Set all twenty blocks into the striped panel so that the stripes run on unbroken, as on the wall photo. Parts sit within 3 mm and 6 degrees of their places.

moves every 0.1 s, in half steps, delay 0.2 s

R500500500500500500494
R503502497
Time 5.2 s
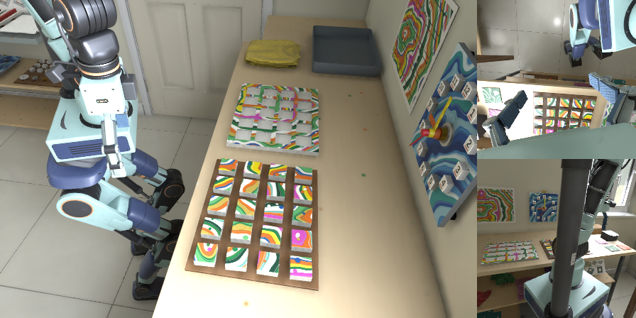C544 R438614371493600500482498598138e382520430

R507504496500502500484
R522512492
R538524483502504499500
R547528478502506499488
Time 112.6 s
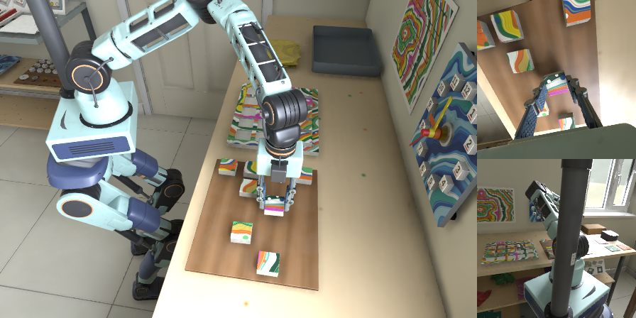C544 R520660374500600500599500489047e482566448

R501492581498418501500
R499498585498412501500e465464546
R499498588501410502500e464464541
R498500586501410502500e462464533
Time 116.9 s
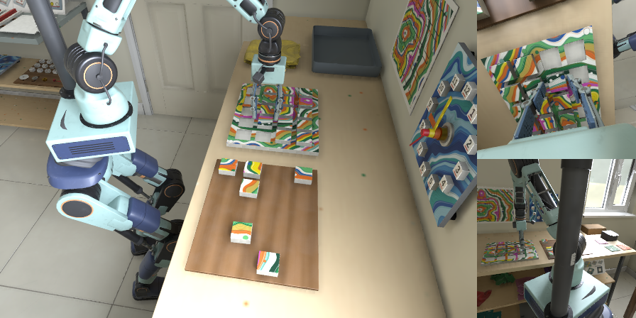C544 R520657458499600499401499517058e450536472

R478500389500502500500e509492458
R477502388e512496458
R477502388500502500500e512498455
R477504385e515500453
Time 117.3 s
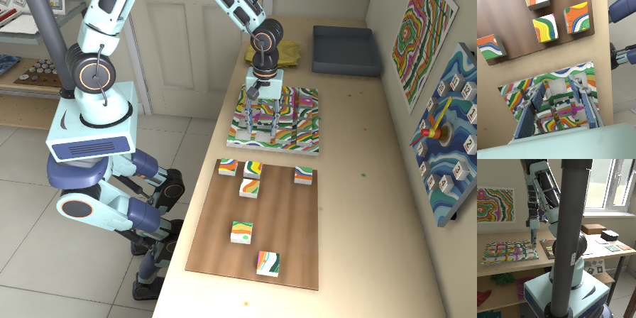C544 R515656436499600499402499518058e450533463

R477510388e520506453
R478516389
R480520401500502500500
R483520417
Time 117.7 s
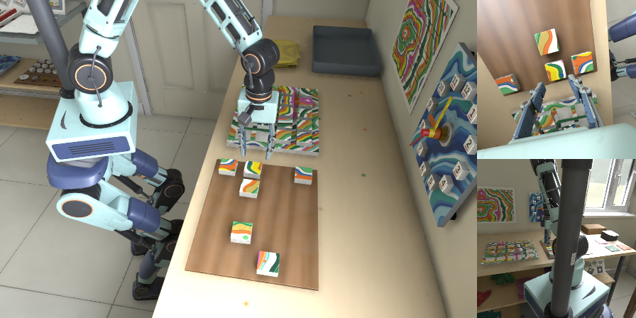C544 R510657412499600500402499519058e453534452

R490514445
R494506471
R498502489
hold
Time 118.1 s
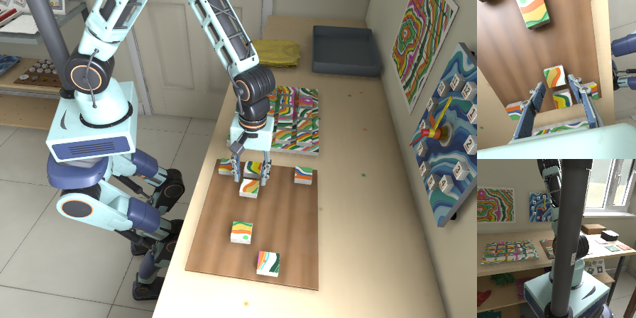C544 R506661394499600501402499520058e458536443

hold
hold
R500510500
R500522500
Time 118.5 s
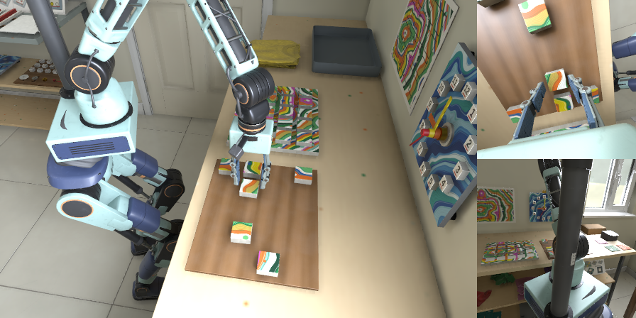C544 R506662392499600500402499520058e458537442

R498526501
R500520500500500500483
R500514500
hold
